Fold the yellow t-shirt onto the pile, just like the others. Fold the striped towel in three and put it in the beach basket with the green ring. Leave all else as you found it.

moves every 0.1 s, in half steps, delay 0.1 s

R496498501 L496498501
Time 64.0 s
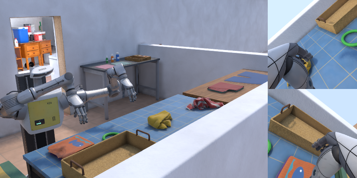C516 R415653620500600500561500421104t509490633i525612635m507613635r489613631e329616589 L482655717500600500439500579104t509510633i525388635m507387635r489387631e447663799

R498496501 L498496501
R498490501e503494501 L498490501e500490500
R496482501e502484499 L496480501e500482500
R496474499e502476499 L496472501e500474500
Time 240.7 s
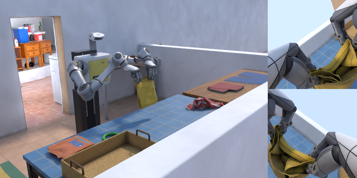C516 R504625725524597500585479453001t516534635i525550634m507552635r489551631e407638709 L528625748500597475450522584002t515469635i523452634m506450635r488448631e545617859

Rt502522493 Lt502478493
Rt502522493 Lt502478493
Rt502522493 Lt502478493
Rt502522493 Lt502478493
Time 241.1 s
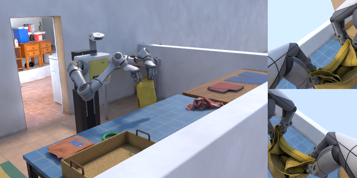C516 R504625725524597500585479453001t516534635i525550634m507552635r489551631e407638709 L528625748500597475450522584002t515469635i523452634m506450635r488448631e545617859

Rt502522493 Lt502478493
Rt502522493 Lt502478493
Rt502522493 Lt502478493
Rt502522493 Lt502478493
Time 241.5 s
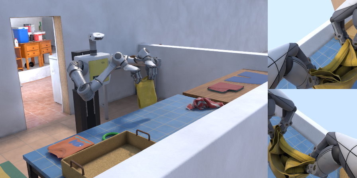C516 R504625725524597500585479453001t516534635i525550634m507552635r489551631e407638709 L528625748500597475450522584002t515469635i523452634m506450635r488448631e545617859

Rt502522493 Lt502478493
Rt502522493 Lt502478493
Rt502522493 Lt502478493
Rt502522493 Lt502478493
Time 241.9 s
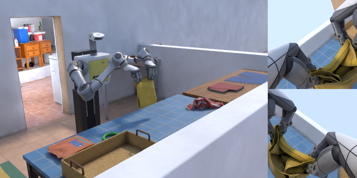C516 R504625725524597500585479453001t516534635i525550634m507552635r489551631e407638709 L528625748500597475450522584002t515469635i523452634m506450635r488448631e545617859

Rt502522493 Lt502478493
Rt502522493 Lt502478493
Rt502522493 Lt502478493
Rt502522493 Lt502478493
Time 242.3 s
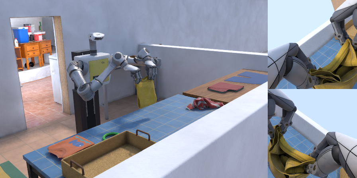C516 R504625725524597500585479453001t516534635i525550634m507552635r489551631e407638709 L528625748500597475450522584002t515469635i523452634m506450635r488448631e545617859

Rt502522493 Lt502478493
Rt502522493 Lt502478493
Rt502522493 Lt502478493
Rt502522493 Lt502478493
Rt502522493 Lt502478493
Rt502522493 Lt502478493
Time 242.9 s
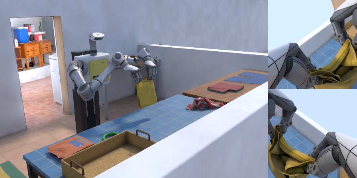C516 R504625725524597500585479453001t516534635i525550634m507552635r489551631e407638709 L528625748500597475450522584002t515469635i523452634m506450635r488448631e545617859

Rt502522493 Lt502478493
Rt502522493 Lt502478493
Rt502522493 Lt502478493
Rt502522493 Lt502478493
Rt502522493 Lt502478493
Rt502522493 Lt502478493
Rt502522493 Lt502478493
Rt502522493 Lt502478493
Rt502522493 Lt502478493
Rt502522493 Lt502478493
Rt502522493 Lt502478493
Rt502522493 Lt502478493
Rt502522493 Lt502478493
Rt502522493 Lt502478493
Rt502522493 Lt502478493
Rt502522493 Lt502478493
Rt502522493 Lt502478493 B501497498
Rt502522493 Lt502478493 B504490492
Rt502522493 Lt502478493 B509479485
Rt502522493 Lt502478493 B513468478
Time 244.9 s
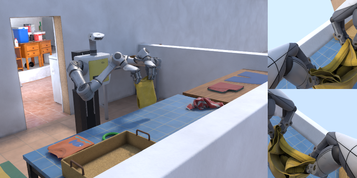C516 R502625723524597500585479452001t516534635i525550634m507552635r489551631e405638707 L526625746500597475451522584002t515469635i523452634m506450635r488448631e545617856

Rt502522493 Lt502478493 B516459471
Rt502522493 Lt502478493 B519452465
Rt502522493 Lt502478493 B521445460
Rt502522493 Lt502478493 B523440457
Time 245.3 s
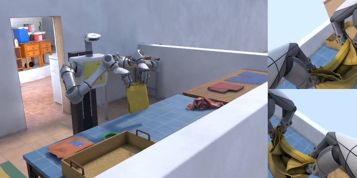C516 R484625697524597498581479445001t516534635i525550634m507552635r489551631e386638690 L510625718498597475458521588002t515469635i523452634m506450635r488448631e537617826

Rt502522493 Lt502478493 B524438455
Rt502522493 Lt502478493 B524438454
Rt502522493 Lt502478493 B523438455
Rt502522493 Lt502478494 B522441458
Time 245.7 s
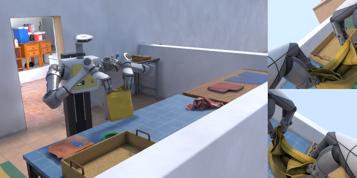C516 R456625666524597495574479436001t516534635i525550634m507552635r489551631e353638667 L484625683495597476469521593002t515469635i523452634m506450635r488448631e521617782

Rt502522493 Lt502478494 B521447461
Rt502522493 Lt502478493 B518453466
Rt502522493 Lt502478493 B515462472
Rt502522493 Lt502478493 B512471479
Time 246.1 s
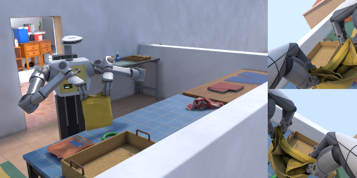C516 R417625633523597492565479427001t516534635i525550634m507552635r489551631e322638651 L448625646492597477481521596002t515469635i523452634m506450635r488448631e502617745

Rt502522493 Lt502478493 B508482486
Rt502522493 Lt502478493 B503492494
Rt502522493 Lt502478493
Rt502522493 Lt502478493
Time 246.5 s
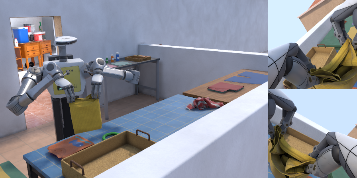C516 R404625623523597491561479424001t516534635i525550634m507552635r489551631e309638645 L435625635491597477486521597002t515468635i523451634m506450635r488448631e494617732

Rt502522493 Lt502478493
Rt502522493 Lt502478493
Rt502522493 Lt502478493
Rt502522493 Lt502478493
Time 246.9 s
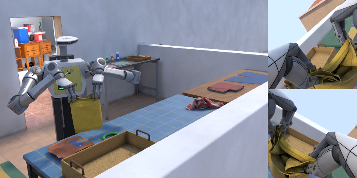C516 R405625624522597491561479424001t516534635i525550634m507552635r489551631e309638645 L436625636491597477486522597002t515468635i523451634m506450635r488448631e494617732

Rt502522493 Lt502478493
Rt502522493 Lt502478493
Rt502522493 Lt502478493
Rt502522493 Lt502478493
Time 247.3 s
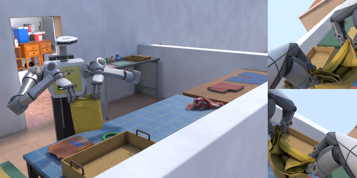C516 R405625624522597491561479424001t516534635i525550634m507552635r489551631e309638645 L436625636491597477486522597002t515468635i523451634m506450635r488448631e494617732

Rt502522493 Lt502478493
R501498504t502522493 L501498504t502478493
R507498508t502522493 L505498509t502478493 B501499497
R513498513500498500500t502522493 L511498515500498500500t502478493 B502498494
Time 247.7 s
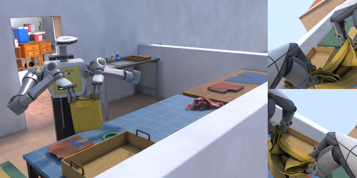C516 R405625624522597491561479424001t516534635i525550634m507552635r489551631e310638645 L436625636491597477486521597002t515468635i523451634m506450635r488448631e494617732

R518498515500496500500t502522493 L517498520500496500500t502478493 B503497492
R523498518500496500500t502522493 L523498524500496500500t502478493 B504496490
R529498524500494500500t502522493 L529498531500494500500t502478493 B505495487
R536498528500494500500t502522493 L533498536502494499500t502478493 B506494485
